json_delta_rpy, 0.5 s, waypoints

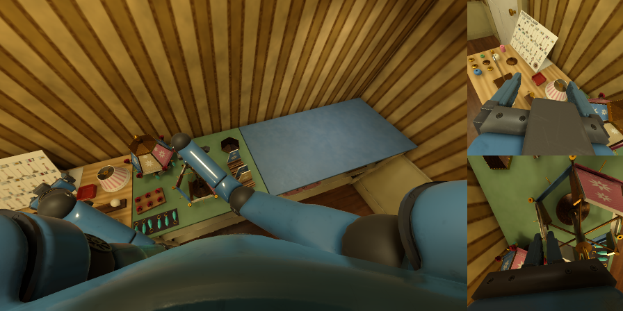R 525 185 240, 22 5 -97, -94 -25 -23, 13. L 349 648 387, 47 76 -46, 85 -52 1, 94. Base. Camera 100 -4 934, 54 -3 -84, -6 -100 0

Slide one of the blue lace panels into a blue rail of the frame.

{"right": {"position": {"x": -6.9, "y": -1.1, "z": 13.8}}, "left": {"position": {"x": 0.1, "y": 0.0, "z": -0.1}}, "base": {"forward": -0.1, "left": 0.1, "turn_left": 0.0}}
